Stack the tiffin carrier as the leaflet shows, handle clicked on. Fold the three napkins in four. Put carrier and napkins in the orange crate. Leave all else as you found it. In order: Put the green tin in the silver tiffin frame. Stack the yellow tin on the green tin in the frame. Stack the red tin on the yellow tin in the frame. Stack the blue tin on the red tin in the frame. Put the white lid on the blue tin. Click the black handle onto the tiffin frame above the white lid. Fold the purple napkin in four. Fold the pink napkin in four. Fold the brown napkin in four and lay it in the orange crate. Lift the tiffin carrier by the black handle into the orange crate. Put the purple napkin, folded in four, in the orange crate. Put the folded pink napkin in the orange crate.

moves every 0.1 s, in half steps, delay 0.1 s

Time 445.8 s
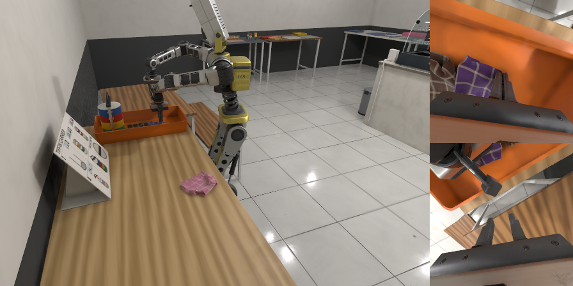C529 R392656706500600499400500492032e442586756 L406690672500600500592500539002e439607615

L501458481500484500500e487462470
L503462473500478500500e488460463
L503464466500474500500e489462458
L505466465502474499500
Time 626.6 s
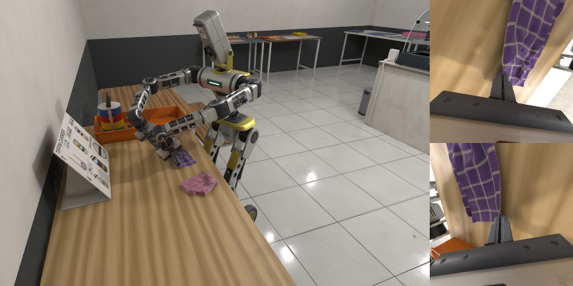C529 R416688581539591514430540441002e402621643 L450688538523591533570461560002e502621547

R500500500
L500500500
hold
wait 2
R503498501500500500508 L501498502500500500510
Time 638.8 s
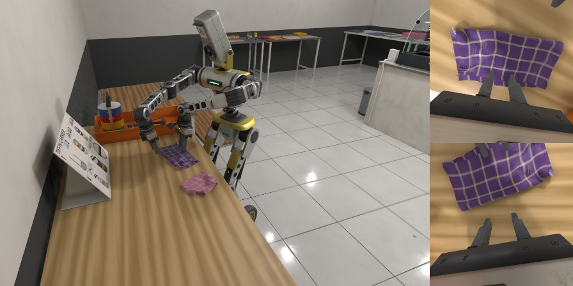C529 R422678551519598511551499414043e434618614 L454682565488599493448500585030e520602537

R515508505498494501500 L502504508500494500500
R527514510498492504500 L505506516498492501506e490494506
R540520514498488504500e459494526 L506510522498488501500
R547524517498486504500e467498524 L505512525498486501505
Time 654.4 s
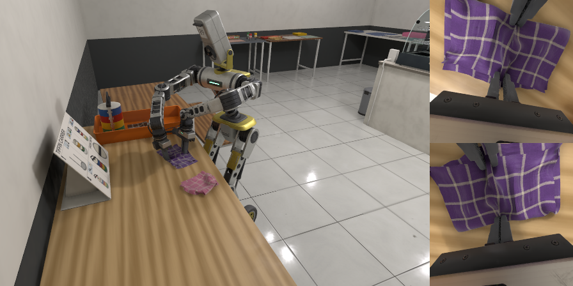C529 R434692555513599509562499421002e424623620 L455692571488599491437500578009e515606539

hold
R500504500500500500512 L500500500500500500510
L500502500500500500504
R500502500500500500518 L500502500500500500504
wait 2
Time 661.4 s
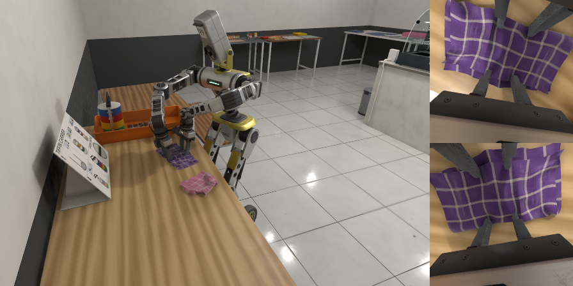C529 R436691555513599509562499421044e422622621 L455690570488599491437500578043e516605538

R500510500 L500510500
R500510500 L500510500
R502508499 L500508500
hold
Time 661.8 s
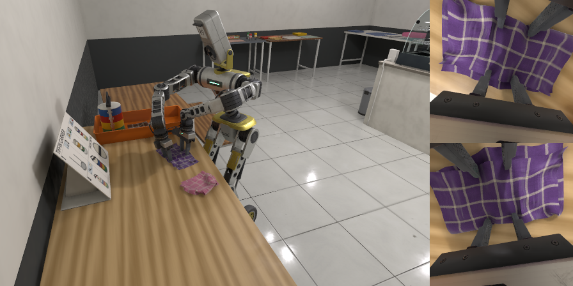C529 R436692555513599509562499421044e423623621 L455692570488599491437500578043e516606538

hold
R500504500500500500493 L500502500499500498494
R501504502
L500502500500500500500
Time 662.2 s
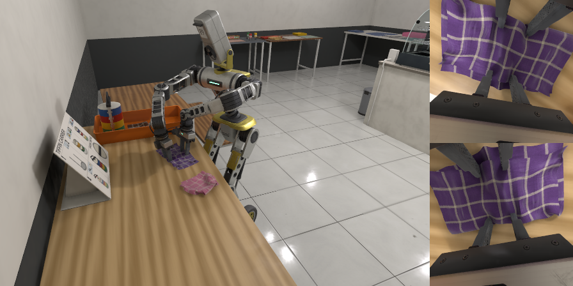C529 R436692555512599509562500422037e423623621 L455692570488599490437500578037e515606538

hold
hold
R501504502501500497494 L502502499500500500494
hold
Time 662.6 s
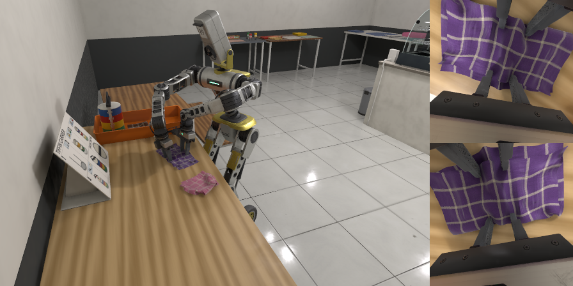C529 R436692555512599509562500421037e423623621 L455692570488599490437500578037e515606538

L499502498e497496502
Le497496502
R501504502500500500494 L499502498499500498493
hold
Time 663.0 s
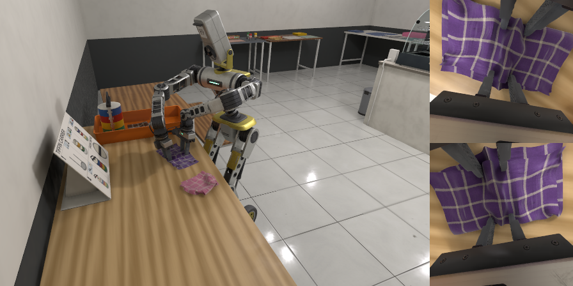C529 R436692556513599509562499422025e423623621 L455692570488599491437500578024e515606538

hold
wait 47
R503504501502500499493 L500502500500500500494
L499502498
R501504502500500500500
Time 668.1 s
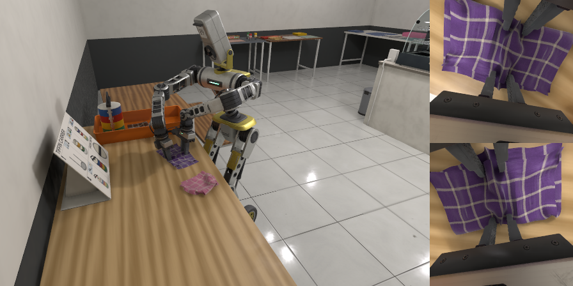C529 R436692556513599509562499422018e423623621 L455692570488599491437500578019e515606538

R501504502
hold
hold
R501504502502500499494 L500502500500500500494
hold
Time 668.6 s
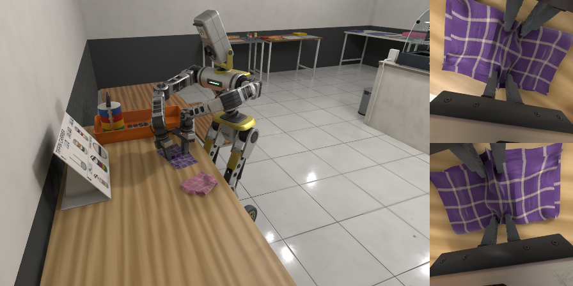C529 R437692556513599509562499422018e423623621 L455692570488599491437500578019e515606538

L499502498
hold
R501504502500500500500
hold
hold
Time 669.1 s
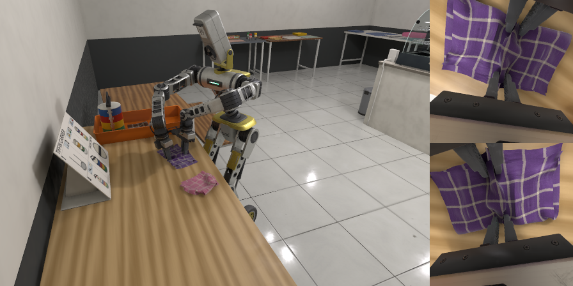C529 R437692556513599509562499421012e423623621 L455692570488599491437500578013e515606538

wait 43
R501504502500500500496 L499502498498500501495
hold
R501502502
R501502502502500499497
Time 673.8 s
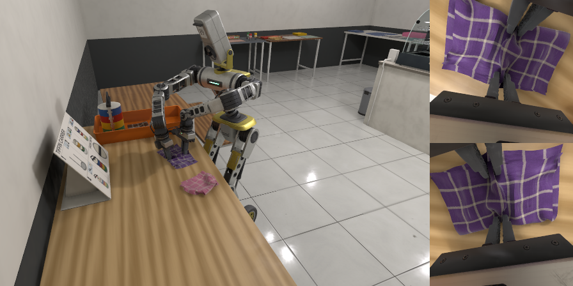C529 R437692556513599509562499422007e422623621 L455692570488599490437500578010e515606538

hold
R500504500500500500505
R500504500500500500500
R500502500500500500495 L500500500500500500495
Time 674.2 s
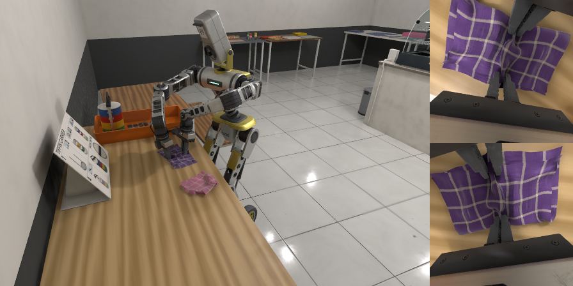C529 R437692556513599509562499422006e422623621 L455692570488599490437500578010e515606538

L499500498
hold
hold
hold
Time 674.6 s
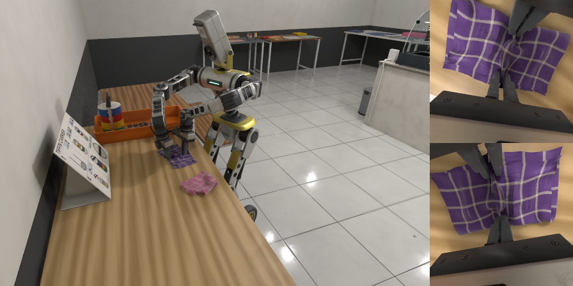C529 R437692556513599509562499422002e422623621 L455692570488599490437500578009e515606538

hold
L500500500500500500510
L500498500500500500518
L501492502
L505490504
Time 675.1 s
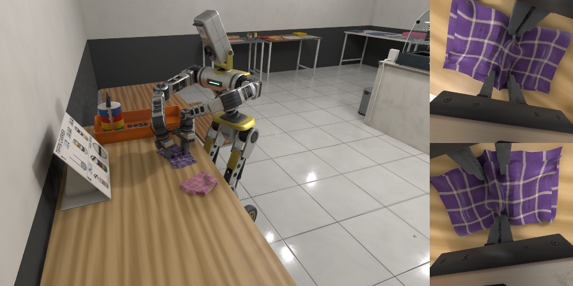C529 R437692556513599509562499422002e422623621 L455692570488599490437500578027e515606538

L508490507
L511494507
L508502507
L506510506500500500503
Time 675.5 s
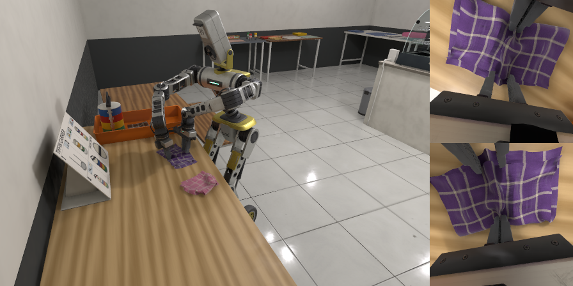C529 R437692556513599509562499422002e422623621 L457690571488599490437500578027e516605538

L502512503
L500510500
L500508500500500500497
hold
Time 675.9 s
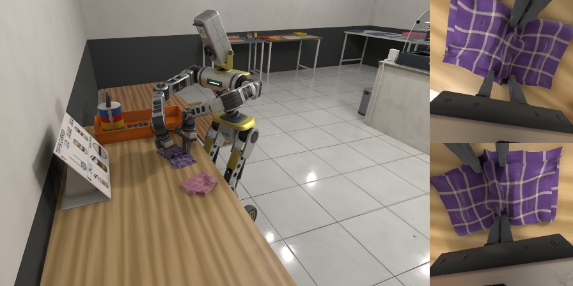C529 R437692556513599509562499422002e422623621 L457692572488599490437500578028e516606538

hold
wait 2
L503498501
L504496502
L507496505
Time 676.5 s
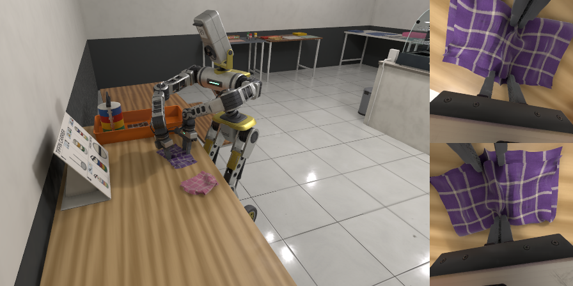C529 R437692556513599509562499422002e422623621 L458692572488599490437500578027e516606538

L508498507
L506502503
L501506502
hold
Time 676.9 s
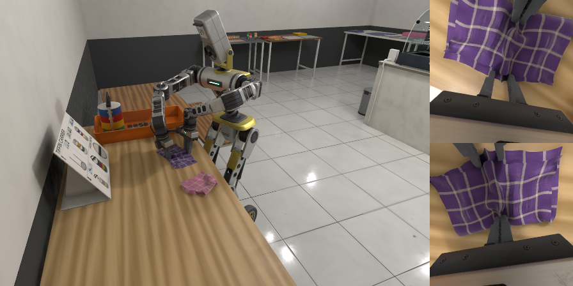C529 R437692556513599509562499422002e422623621 L459692573488599490437500578027e517606538

L500502500
Le498494501
L500500500500500500493
hold
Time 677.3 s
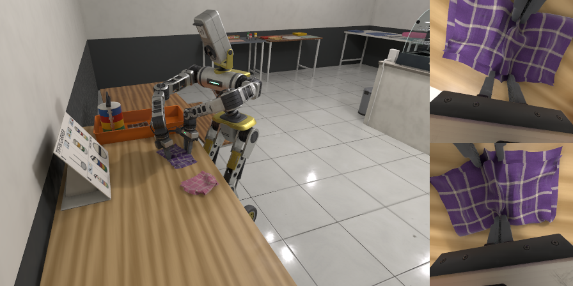C529 R437692556513599509562499422002e422623621 L459692573488599490437500578023e516605538

hold
hold
L500500500499500498493
hold
hold
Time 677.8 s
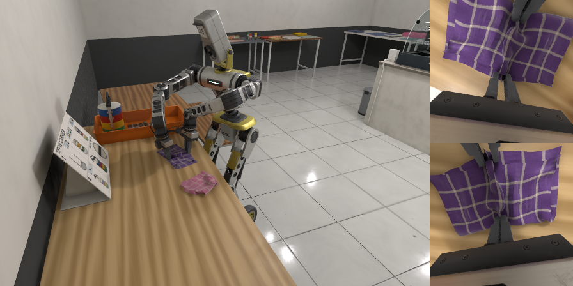C529 R437692556513599509562499422002e422623621 L459692573488599490437500578013e516605538

hold
L500500500501500502495
hold
hold
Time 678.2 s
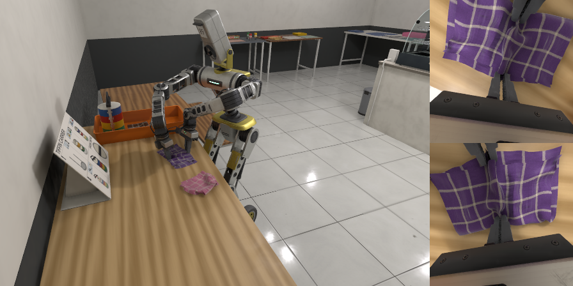C529 R437692556513599509562499422002e422623621 L459692573488599490437500578007e516605538

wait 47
L500500500499500498495
hold
hold
hold
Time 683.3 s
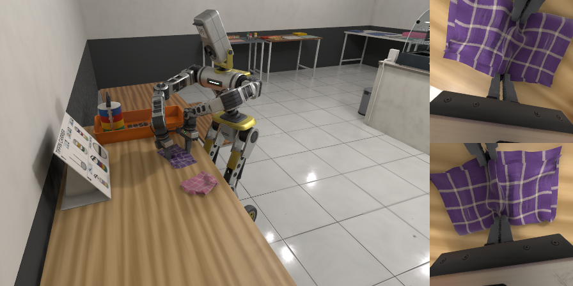C529 R437692556513599509562499422002e422623621 L459692573488599490437501578007e516605538

hold
hold
hold
hold
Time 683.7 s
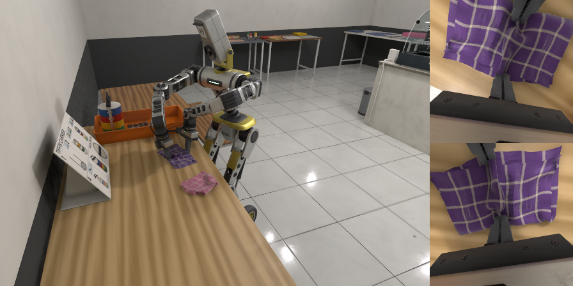C529 R437692556513599509562499422002e422623621 L459692573488599490437501578002e516605538

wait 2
R500492500 L500492500
R502482499 L498480501
R502468499 L498466501
R502456499 L498458501
R499444498500502500500e492464502 L499446503502502499500
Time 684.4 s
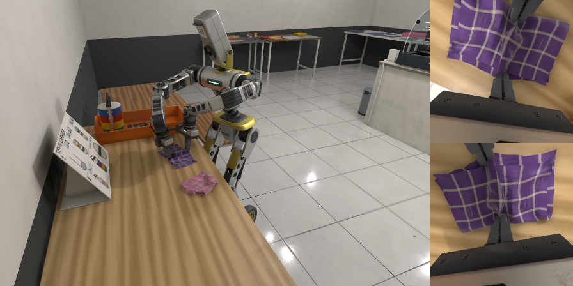C529 R437689556513599509562499422002e422621621 L459688573488599490437501578002e516603538

R498434501502504499500 L499436503502504499500e515458503
R498426508502508499500 L500428504500508500500
R496424514500510500500 L500422507500510500500
R495428519500510500500 L500428512500510500500
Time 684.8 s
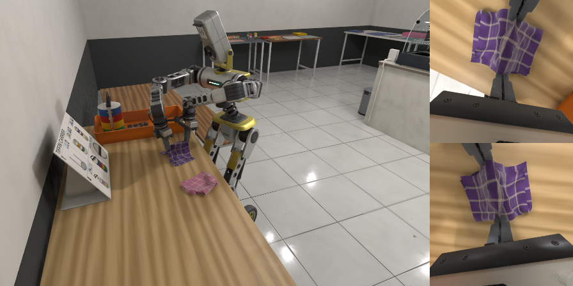C529 R437675556513599509560500420002e420613622 L459675574488599491440500580002e520595538

R493434525500510500500 L501434513500510500500
R494446529500512500500 L502448515500512500500
R492460530502516499500 L500460516500516500500
R492474535503522498500e474478531 L501472518503522501500
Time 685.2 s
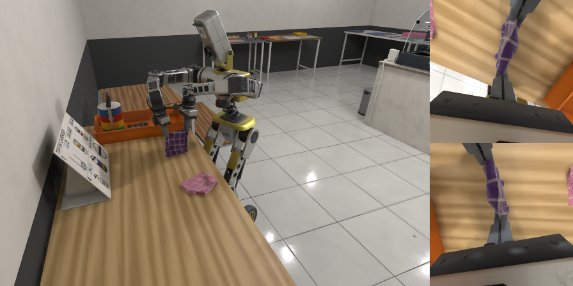C529 R436661561513599508553499415002e414606628 L459661577487599492446500584002e522589539

R492482542504528500500 L502480520503528501500
R491484549503530501500 L501486522503530501500
R492486553503530501500 L501488525503532501500
R492488558504532500500 L502490527504532500500e500498500
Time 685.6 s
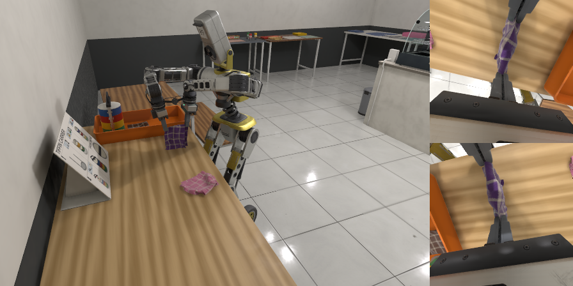C529 R434657570515599507536501407002e407602636 L459656581485599496463499593002e523588539

R494492561504532500500 L502492527504530500500
R492494562505530501500 L499494526504530502500
R494496561505530501500 L497496527504530502500
R496498558504530500500 L496498525504530500500
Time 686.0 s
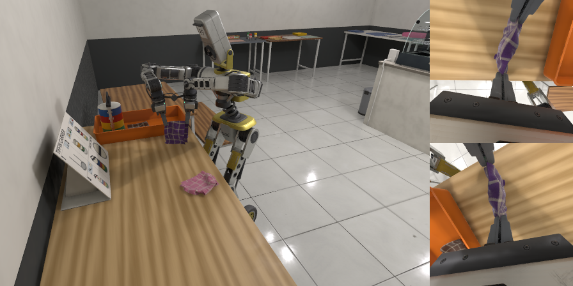C529 R432655583516599506514504401002e400600648 L460654586484599502485496599002e523588540

R498500557503532498500e483488554 L493498525506532499500
R498500557506532499500e484490553 L493500525504532500500
R498500557506530499500e486496552 L493500525504530500500
R499500554506530499500 L492500526504530500500
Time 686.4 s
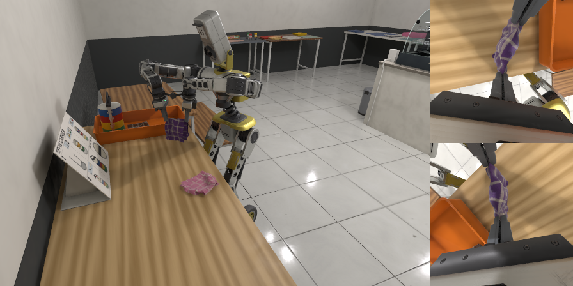C529 R431654595517598505490507401002e396599660 L459654592486599509509492599002e520590540

R499500554505530497500 L492500526506530499500
R502500555505530497500 L492500526506530499500
R502500555506530499500 L489500525504530500500
R502500547504526500500 L490500522503526498500
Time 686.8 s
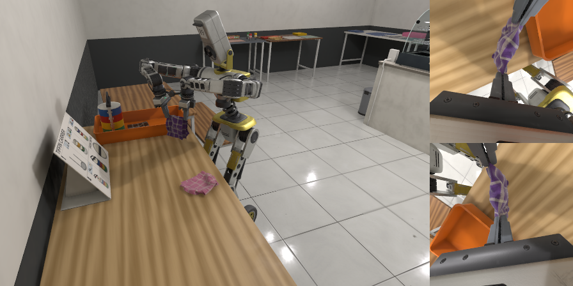C529 R431654607520598505469511406002e394599671 L457654597489598516530488595002e516593541

R501500538504522500500 L492500518502522499500
R500500528503516498500 L493500516503516501500
R500500521502512499500 L494500510503512501500e493500504
hold
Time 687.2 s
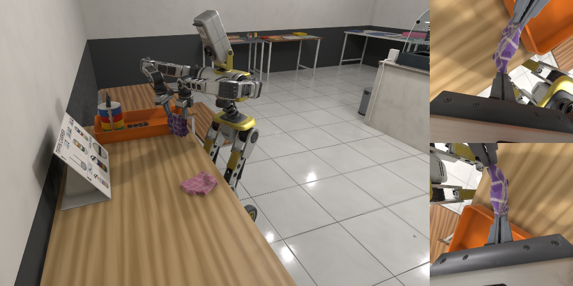C529 R431654615521598504454514412002e393599680 L455654601492598519546486588002e512595542

hold
hold
hold
L501500502
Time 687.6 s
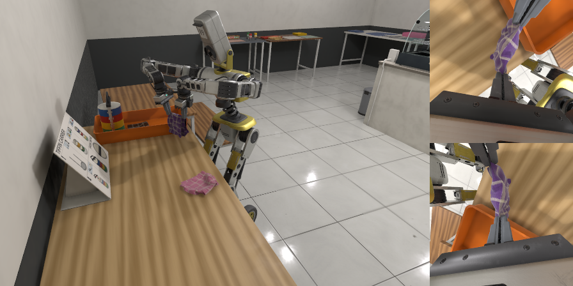C529 R431654617521598504451514414002e393600682 L454654602493598520548486587002e512595543

hold
hold
hold
hold
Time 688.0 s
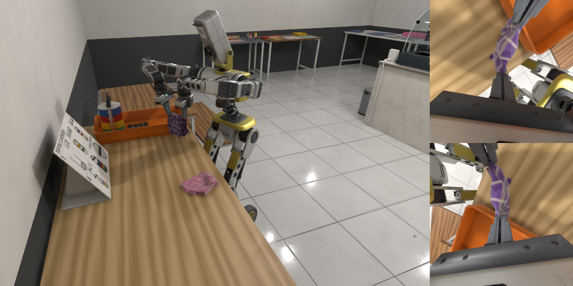C529 R431654617521598504452514414002e393600682 L455654602493598520548486587002e512595543

hold
hold
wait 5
R500498500 L500498500
R500488500e502484499 L500490500e498488501
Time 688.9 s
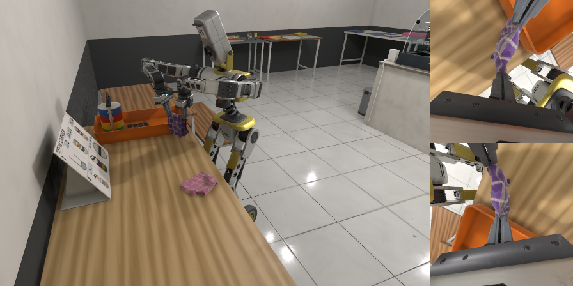C529 R431654617521598504452514414002e393600682 L455654602493598520548486587002e512595543

R500474500e502468499 L500474500e498472501
R500458500e500456500 L500458500e498460501
R501448502e500452500 L500448500e500452500
R500442500e500450500 L500444500e501448502
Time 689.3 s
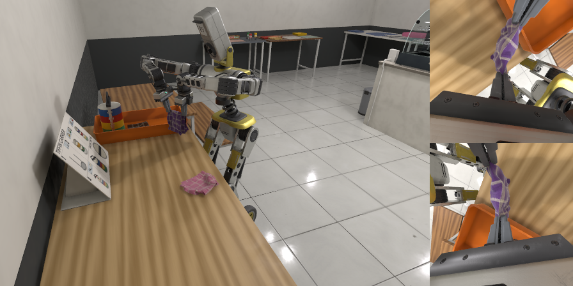C529 R431650617521598504452514414002e393594682 L455650602493598520548486587002e512590543

R500448500e500452500 L500448500e501452502
R500458500e500456500 L499456498e498458501
R500464500e499458498 L499462498e498460501
R500472500e499462498 L500472500e497464499
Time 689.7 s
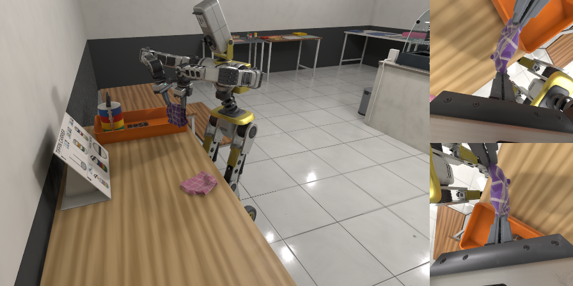C529 R431638617521598504452514414002e393584682 L454637602493598520548486587002e512579543

Le498478501
R500498500
hold
hold
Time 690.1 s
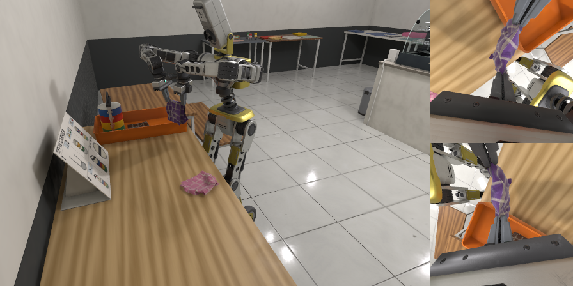C529 R432635617521598504452514414002e393579682 L454634602493598520548486587002e511574543

hold
hold
B500500497
B500500488
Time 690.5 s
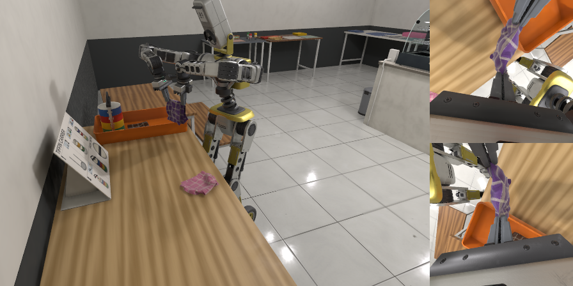C529 R431634617521598504452514414002e393579682 L454634602493598520548486587002e512574543

B500500476
R499500503 B500500464
L499500503499502498500 B500500452
B500500442
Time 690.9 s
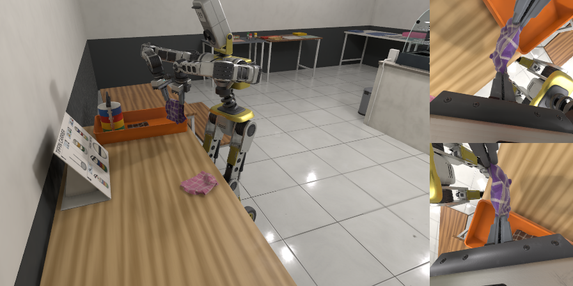C529 R430634621521598503448514416002e395579689 L452634605494598520552486584002e505574543

B500500434
B500500428
B500500423
B500500421
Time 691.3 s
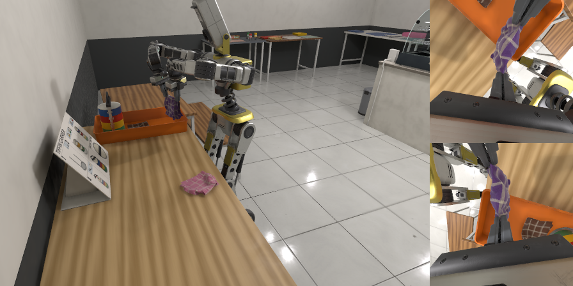C529 R425634639521598498431514428002e404579712 L444634619499598521568486572002e484574548

R499500503 B500500422
B500500425
L500498500501500502500 B500500429
B500500435
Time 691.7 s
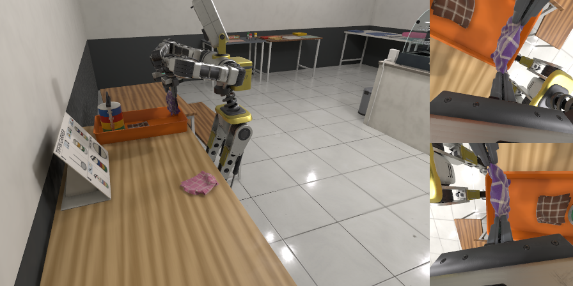C529 R425634660520598493417514446002e421579736 L438634636504598520583486554002e461574558

B500500444
R501500497 B500500454
B500500465
L499500498 B500500477
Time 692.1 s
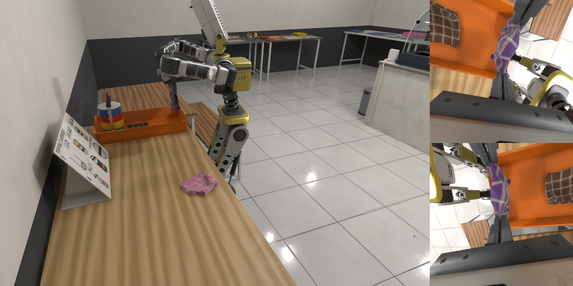C529 R427634676519598490409514461002e437579751 L437634650506598520591486539002e446574568

R499498498 B500500490
L501500497
R499500498
hold
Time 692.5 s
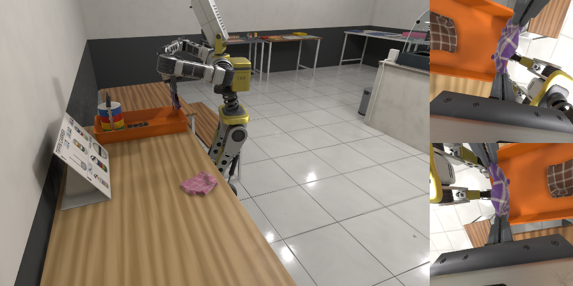C529 R428634679519598489407514465002e441579754 L437634653507598519593486535002e442574571

hold
hold
hold
hold
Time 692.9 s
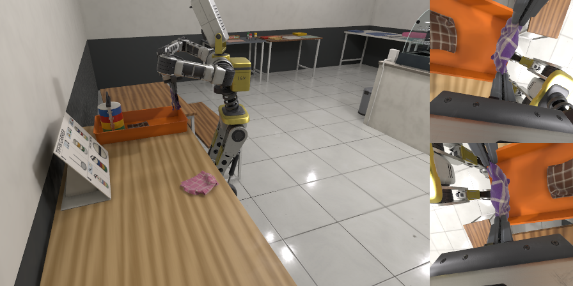C529 R428634679519598489407514465002e441579754 L437634653507598520593486535002e442574571

hold
hold
hold
hold
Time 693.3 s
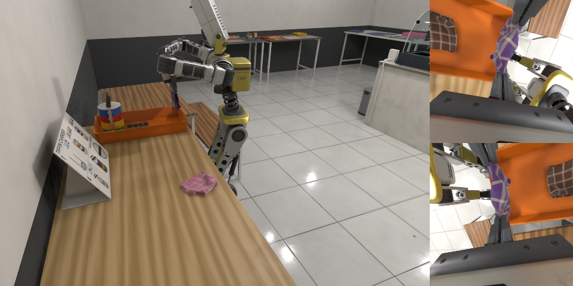C529 R428634679519598489407514465002e441579754 L437634653507598520593486535002e442574571

hold
hold
R498506501 L497506499
R496512500501500497500 L495514499501500497500
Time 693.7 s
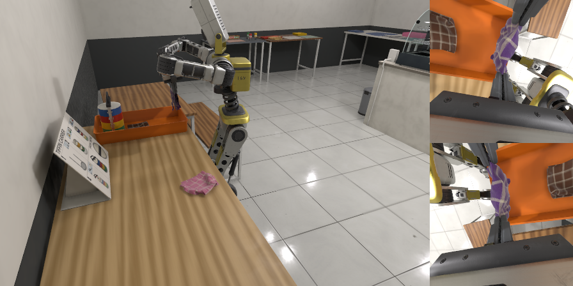C529 R428634679519598489407514465002e441579754 L437634653507598520593486535002e442574571

R491522501 L492522498502500496500
R491528501502502496500 L491528496501500495500
R491536501503502494500 L491536496501500495500
R492542502502502492500 L492542498503500494500
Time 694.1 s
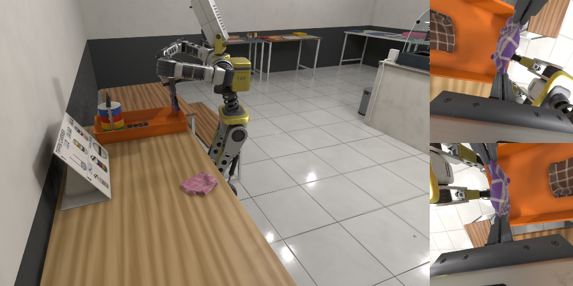C529 R427639679521597490408517466002e440581753 L435639652510597520592483535002e442578570

R494546501502500492500 L493544500504500491500
R498546501504500491500 L497546499504502491500
R500544500506500490500 L500546500503500489500
R499544498505500488500 L500546500505500488500
